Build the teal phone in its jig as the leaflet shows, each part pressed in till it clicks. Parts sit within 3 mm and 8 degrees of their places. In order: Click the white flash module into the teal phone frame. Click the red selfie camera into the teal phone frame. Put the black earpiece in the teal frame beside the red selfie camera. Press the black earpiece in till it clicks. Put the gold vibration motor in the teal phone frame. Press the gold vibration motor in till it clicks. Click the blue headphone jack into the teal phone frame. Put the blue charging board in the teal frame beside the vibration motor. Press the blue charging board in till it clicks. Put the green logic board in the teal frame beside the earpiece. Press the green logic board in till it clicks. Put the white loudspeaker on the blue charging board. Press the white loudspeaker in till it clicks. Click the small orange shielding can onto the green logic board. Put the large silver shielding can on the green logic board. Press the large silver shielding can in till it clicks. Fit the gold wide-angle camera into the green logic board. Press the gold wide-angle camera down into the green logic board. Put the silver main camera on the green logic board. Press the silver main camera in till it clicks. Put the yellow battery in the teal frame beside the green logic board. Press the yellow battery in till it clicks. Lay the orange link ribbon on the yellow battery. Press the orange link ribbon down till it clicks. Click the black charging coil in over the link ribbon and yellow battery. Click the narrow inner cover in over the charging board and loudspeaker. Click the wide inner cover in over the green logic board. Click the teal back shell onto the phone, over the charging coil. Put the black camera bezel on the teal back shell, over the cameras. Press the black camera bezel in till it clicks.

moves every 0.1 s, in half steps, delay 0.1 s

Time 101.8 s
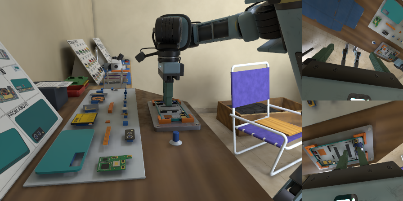C517 R514551409500600500491500600029e539501482 L524488308500600500466500594110e573463257

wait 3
R500502500
hold
R500502500
hold
R500502500
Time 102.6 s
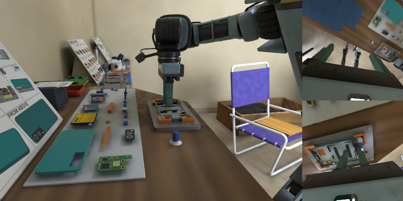C517 R514552409500600500491500600029e539501482 L524488308500600500466500594110e573463257

hold
R500502500
hold
R500502500
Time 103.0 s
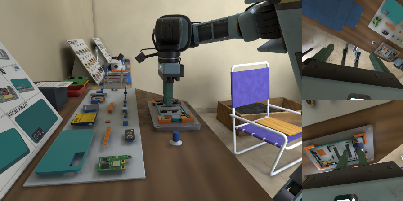C517 R514552409500600500491500600029e539502482 L524488308500600500466500594110e573463257

R500502500
R500504500
hold
hold
R500506500
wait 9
R500500500
R500494500
